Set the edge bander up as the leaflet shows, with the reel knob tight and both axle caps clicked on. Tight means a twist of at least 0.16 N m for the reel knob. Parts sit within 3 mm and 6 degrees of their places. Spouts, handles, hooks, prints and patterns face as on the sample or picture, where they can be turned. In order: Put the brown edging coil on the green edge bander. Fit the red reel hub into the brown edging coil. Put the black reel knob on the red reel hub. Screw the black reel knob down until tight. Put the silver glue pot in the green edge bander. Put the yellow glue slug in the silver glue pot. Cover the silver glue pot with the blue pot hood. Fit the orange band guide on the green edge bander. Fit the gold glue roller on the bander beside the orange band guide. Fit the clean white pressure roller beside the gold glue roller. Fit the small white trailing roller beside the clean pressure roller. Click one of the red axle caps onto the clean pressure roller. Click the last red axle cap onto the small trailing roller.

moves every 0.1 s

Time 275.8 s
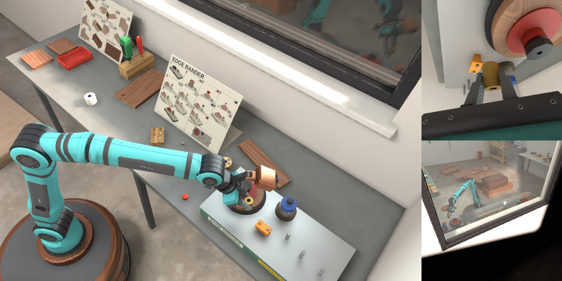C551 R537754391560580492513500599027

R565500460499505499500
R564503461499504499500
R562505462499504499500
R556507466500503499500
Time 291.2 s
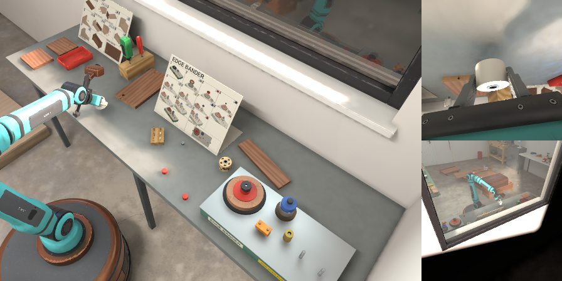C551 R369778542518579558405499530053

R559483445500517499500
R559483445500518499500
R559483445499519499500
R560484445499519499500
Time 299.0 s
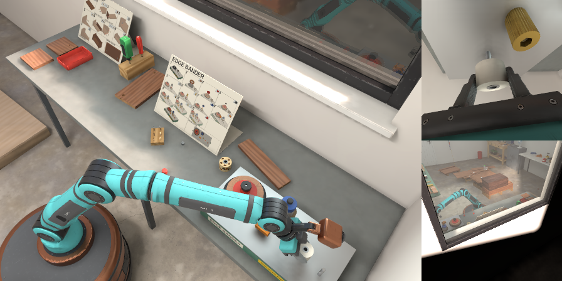C551 R582765351558579481532500595053

R498505500
R498506500
R498506500
R499506500
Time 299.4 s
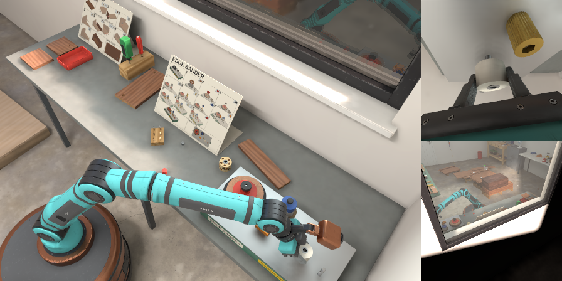C551 R582767351558579481532500595053

R499506500
R499506500
R498506500
R498505500
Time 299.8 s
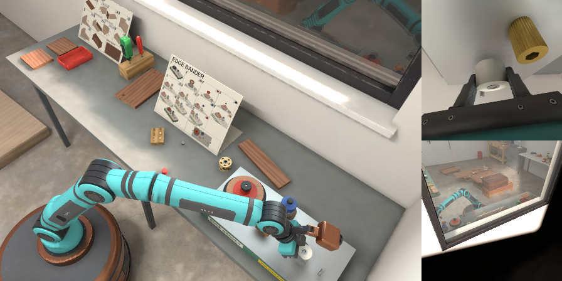C551 R582770351558579481532500595053

R498505500
R499506500
R499506500
R499506500
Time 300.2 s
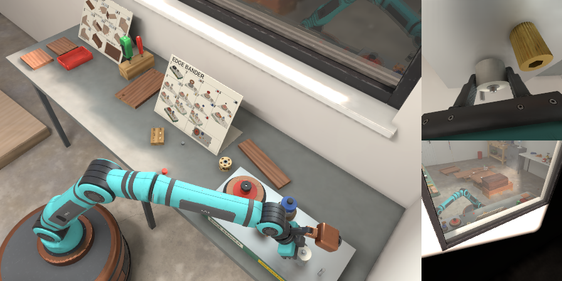C551 R582772351558579481532500595053

R498505500
R498504500
R499498500
hold
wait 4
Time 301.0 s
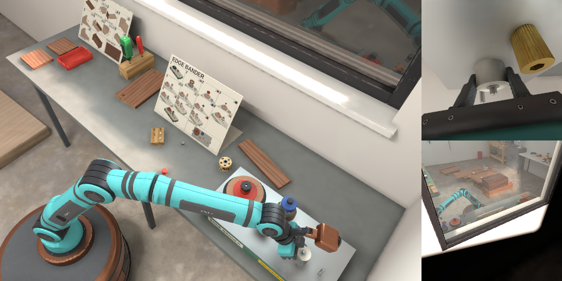C551 R582773351558579481532500595053

R499498500500500500514
hold
hold
R498498499
hold
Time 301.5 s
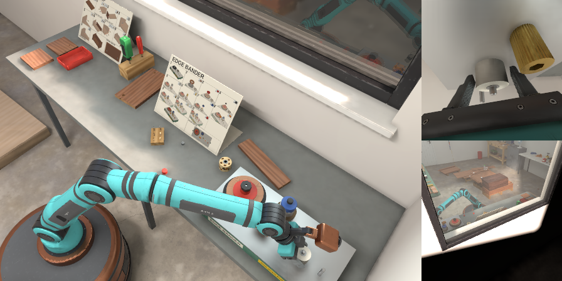C551 R582773352558579481532500595067

hold
hold
R495486501
R491473504
R483458513
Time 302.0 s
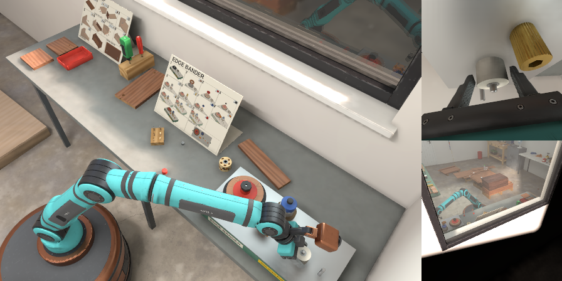C551 R582772351558579481532500595067

R476450523
R469450536499499500500
R464452546499498499500
R460458553499497499500
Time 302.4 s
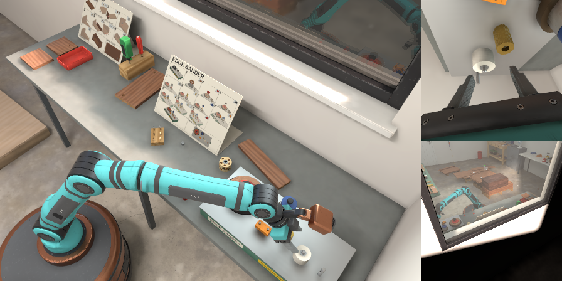C551 R573756361558579481531500595067

R457462556500497499495
R454466556500497499500
R453468556500497498500
R451470556500497498500
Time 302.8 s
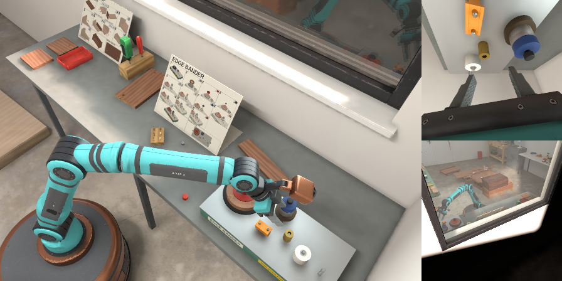C551 R560745378560578482528501596062

R450472556500497498500
R449474556500497498500
R449475556500497498500
R448476556500496498500
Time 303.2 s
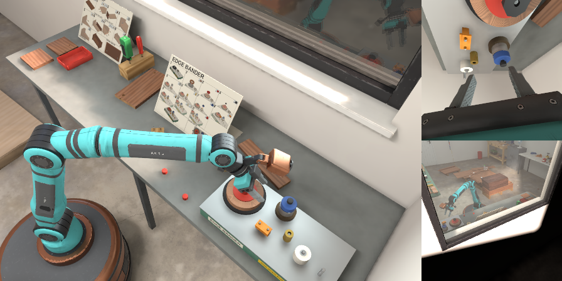C551 R547738394562577483525500597062

R447477555500496498500
R446479555500496498500
R446480555500496498500
R446481555500496498500
